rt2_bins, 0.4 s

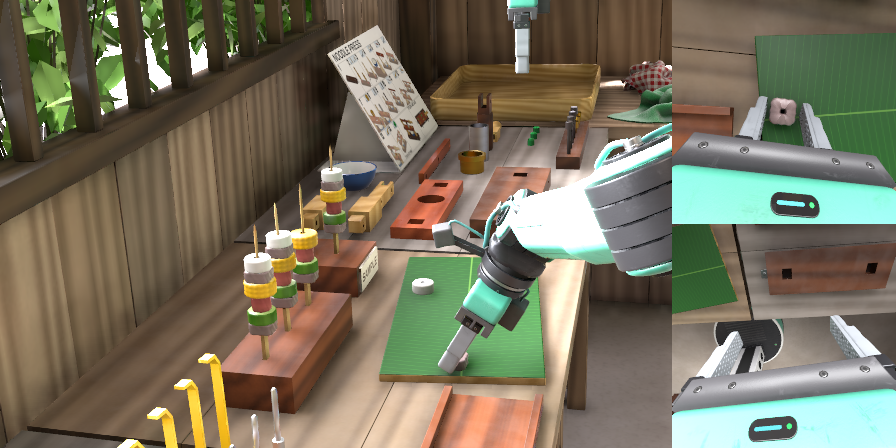R 471 -381 310, 0 0 -100, 0 -100 0, 110. L 558 167 29, 48 -11 -87, -21 -98 0, 41. Camera 476 1330 608, 18 -93 -32, -98 -17 -6

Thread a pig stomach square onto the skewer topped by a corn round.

0 128 128 128 128 128 128 0 128 129 128 128 128 128 167
